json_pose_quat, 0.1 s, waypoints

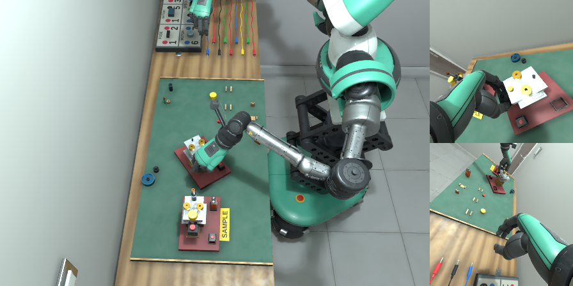R 551 -183 193, 0 0 -100, 22 97 0, 19, tips 15 30 124, 24 64 125, 6 64 125, -10 40 66, -22 39 59. L 533 371 107, 2 -16 -99, -83 -56 7, 24, tips 16 -27 124, 24 -66 125, 7 -66 126, -10 -43 56, -22 -41 51. Base. Camera 483 1014 1157, 2 -57 -82, -100 -2 0
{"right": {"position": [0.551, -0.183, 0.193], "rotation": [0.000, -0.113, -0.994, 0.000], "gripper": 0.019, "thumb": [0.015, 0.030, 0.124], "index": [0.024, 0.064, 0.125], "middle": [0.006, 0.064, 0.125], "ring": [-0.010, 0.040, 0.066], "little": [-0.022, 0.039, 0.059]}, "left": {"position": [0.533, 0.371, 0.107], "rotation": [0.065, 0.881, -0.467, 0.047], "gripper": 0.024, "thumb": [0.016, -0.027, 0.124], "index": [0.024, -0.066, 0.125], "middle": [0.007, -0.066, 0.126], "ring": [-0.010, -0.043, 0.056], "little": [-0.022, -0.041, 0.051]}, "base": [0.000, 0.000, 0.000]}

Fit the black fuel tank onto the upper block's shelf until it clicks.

{"right": {"position": [0.552, -0.182, 0.193], "rotation": [0.000, -0.105, -0.995, 0.001], "gripper": 0.018, "thumb": [0.015, 0.028, 0.123], "index": [0.025, 0.064, 0.125], "ring": [-0.010, 0.041, 0.065]}, "left": {"position": [0.533, 0.370, 0.108], "rotation": [0.023, 0.882, -0.469, 0.039], "gripper": 0.010, "thumb": [0.018, -0.055, 0.114], "index": [0.022, -0.050, 0.121], "middle": [0.006, -0.051, 0.120], "little": [-0.021, -0.041, 0.051]}}
